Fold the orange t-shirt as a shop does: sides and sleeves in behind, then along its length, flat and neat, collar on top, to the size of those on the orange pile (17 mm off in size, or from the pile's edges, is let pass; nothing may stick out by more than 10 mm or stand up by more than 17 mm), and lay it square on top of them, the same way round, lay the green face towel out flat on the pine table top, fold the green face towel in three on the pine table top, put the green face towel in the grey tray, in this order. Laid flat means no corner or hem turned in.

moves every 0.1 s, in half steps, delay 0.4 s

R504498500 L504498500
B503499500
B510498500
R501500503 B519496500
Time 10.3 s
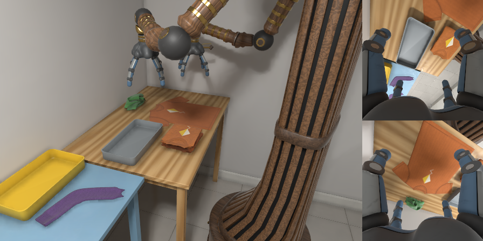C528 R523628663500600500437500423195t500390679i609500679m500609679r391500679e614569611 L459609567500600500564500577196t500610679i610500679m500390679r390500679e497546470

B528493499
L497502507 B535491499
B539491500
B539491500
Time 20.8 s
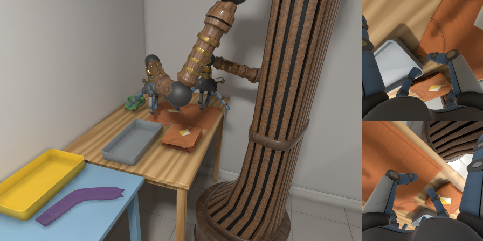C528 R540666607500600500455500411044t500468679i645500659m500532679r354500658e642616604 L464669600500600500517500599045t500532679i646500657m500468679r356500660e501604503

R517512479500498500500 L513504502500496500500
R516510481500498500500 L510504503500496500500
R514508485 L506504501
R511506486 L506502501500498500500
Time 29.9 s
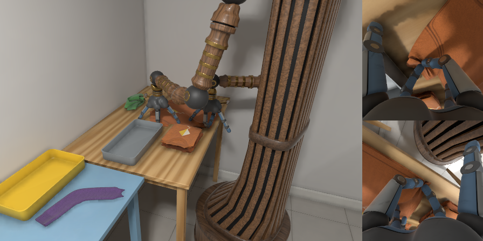C528 R546693597500600500448500415000t500489674i629500671m500509672r372500671e650614600 L469693605500600500499500600000t500510674i627500672m500492673r376500674e519612515

Rt500516490m500477483 L503504499t500491495i492500506m501516490r508500506
Rm500476482 Lt500485490i492500506m501523483r508500506
R503506499t500516489 Lt500484489i492500506m501525481r508500506
Lt500484489i492500505m501525481r508500505
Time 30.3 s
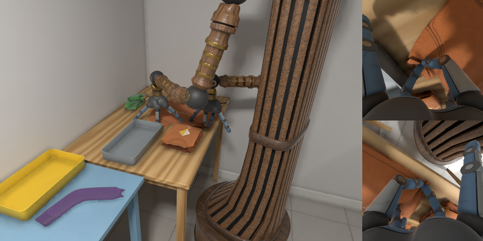C528 R547693597500600500447500415000t500490673i629500671m500508672r374500673e650614600 L469693605500600500499500600000t500510674i643500661m499490674r358500661e519612515

Li492500505r508500505
L501504498t500483488i492500505r506500504
R503504499 Li492500505r506500503
Li493500504
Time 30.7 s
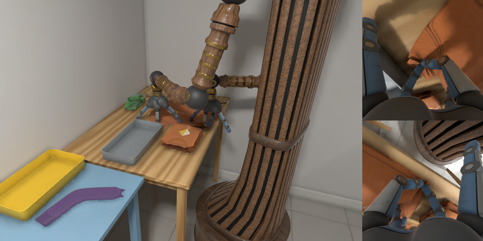C528 R547693597500600500448500415000t500490674i629500671m500508673r375500673e650614600 L469693605500600500499500600000t500508674i633500668m499493673r368500669e519613515

Li496500502
R503506499 Li498500501r504500502
Li498500501r505500502
hold
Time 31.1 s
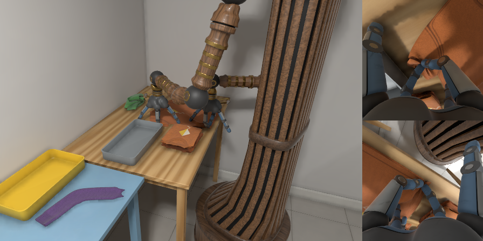C528 R547693597500600500448500415000t500490674i629500671m500508673r375500673e650614600 L469693605500600500500500600000t500508674i624500673m499494673r375500673e519613515

Lr504500502
Li499500500
hold
Li499500500
R503504499 L503502499i497500501
R503500499 L503498499
R503496499 L502494501
R502492501 L504488502
R502488501 L504482502m501523482
R502486501 L505480503
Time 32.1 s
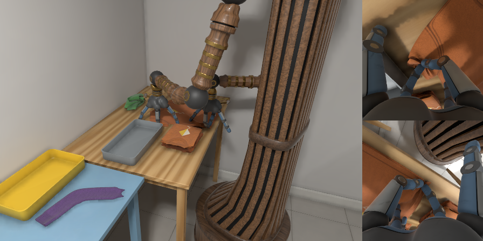C528 R547693597500600500448500415000t500490674i629500671m500508673r375500673e650614600 L469693605500600500499500600000t500508674i618500676m499494673r382500676e519612515

R503484499 L505478504r501500500
R503484499 L505476504
R502486501 L503478504t500504505i530500480m501493507r470500480
hold
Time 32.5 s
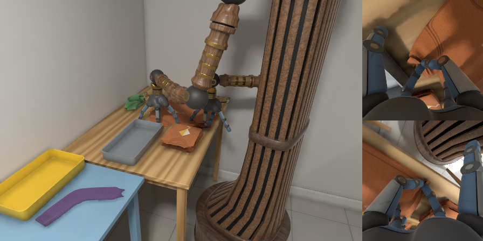C528 R547691597500600500448500415000t500490674i629500671m500508673r375500673e650614600 L469690606500600500499500600000t500508674i616500677m499495672r384500677e520613515

Lt500502504m501495506
L503498499t500497501i509500493m501501502
R503498499 Lt500495500m500504501
Lt500494500m500506501
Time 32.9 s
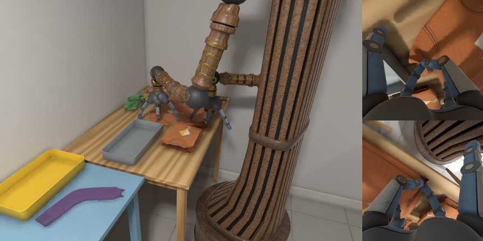C528 R547688597500600500448500415000t500490674i629500671m500508673r375500673e651614600 L470686607500600500499500600000t500509675i622500674m499494673r378500674e519613515

Lt500496499m500508500
Lt500490494i496500503m500515491r503500503
Lt500496498i495500505m500504496r505500504
Li497500503r504500504
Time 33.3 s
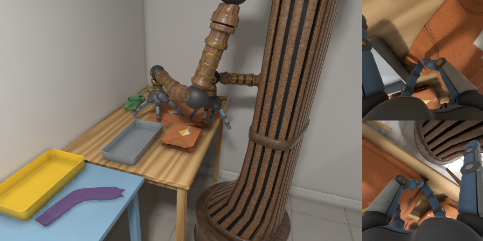C528 R547688597500600500448500415000t500490674i629500671m500508673r375500673e651614600 L470685607500600500499500600000t500509679i646500657m500491679r355500658e519613515

Lt500497498i497500502m500504497
Lt500498498i499500501m500504497
Lm500505497r500500499
Lt500504500i501500499m500498499r499500499
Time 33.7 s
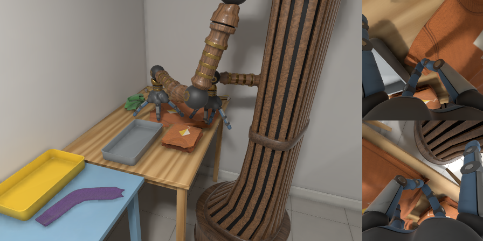C528 R547688597500600500448500415000t500490674i629500671m500508673r375500673e651614600 L470685607500600500499500600000t500507680i644500659m500492680r357500660e519613515

L502496501t500519502i502500498m500483501r497500497
Lt500527501i504500497m500471500r496500496
L502496501t500526500m500471500r496500497
L502494501t500517498m500481499
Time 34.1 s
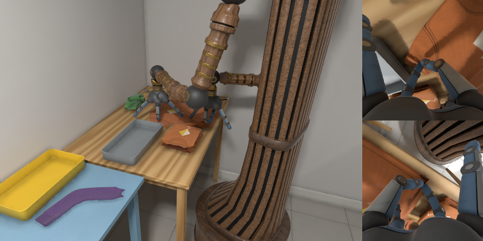C528 R547688597500600500448500415000t500490674i629500671m500508673r375500673e651614600 L470685607500600500499500600000t500507679i642500661m500491680r359500662e519613515

L502494501t500507499i501500499m500492500
L502494501
L504494502
L504492502
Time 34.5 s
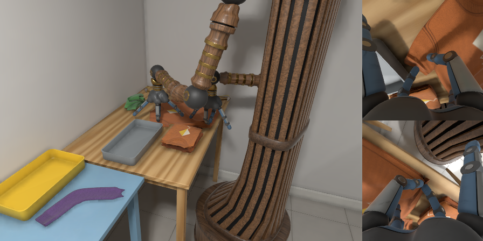C528 R547688597500600500448500415000t500490674i629500671m500508673r375500673e651614600 L470685607500600500499500600037t500529680i646500658m500473680r356500659e519612516

L504492502
L502494501
L502494501
L504492502
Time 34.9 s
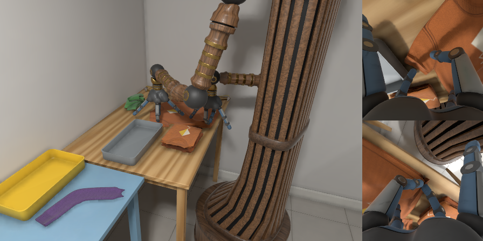C528 R547688597500600500448500415000t500490674i629500671m500508673r375500673e651614600 L470684607500600500499500600060t500540679i645500659m500460679r354500657e519612516

L504492502
L502494501
L502494501
L502494501
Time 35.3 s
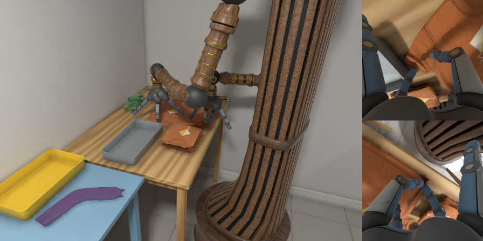C528 R547688597500600500448500415000t500490674i629500671m500508673r375500673e651614600 L470683608500600500499500600060t500540679i645500659m500460679r354500658e519612516

L502494501
hold
L503496499
hold
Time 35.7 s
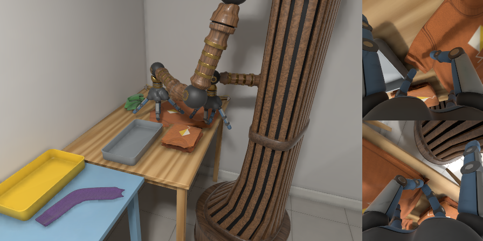C528 R547688597500600500448500415000t500490674i629500671m500508673r375500673e651614600 L470681608500600500500500600060t500540679i645500659m500460679r354500658e518612516

hold
L503504499
L502510501
L500516500
